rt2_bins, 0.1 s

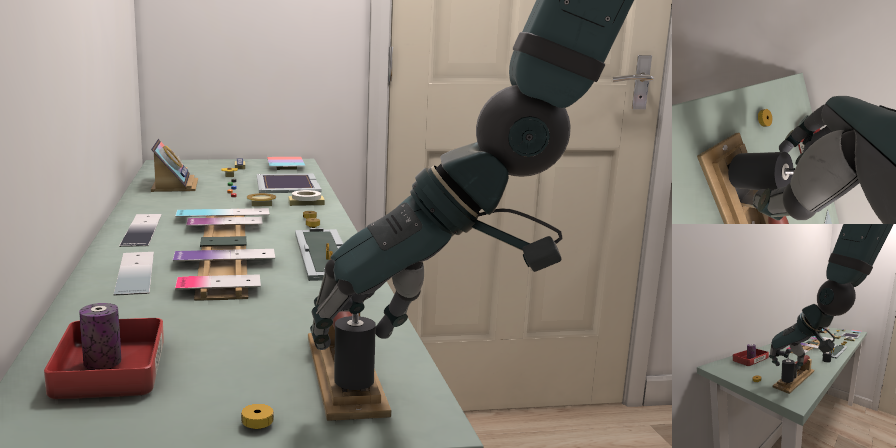R 502 -263 873, 0 -44 -90, 100 1 0, 30, tips 15 16 124, 15 78 125, 6 43 74. Base. Camera 784 318 1147, -40 -88 -26, -91 41 1

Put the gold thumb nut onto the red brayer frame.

0 129 128 137 128 128 129 176 128 128 128 128 128 128 128 128 128 128 128 128
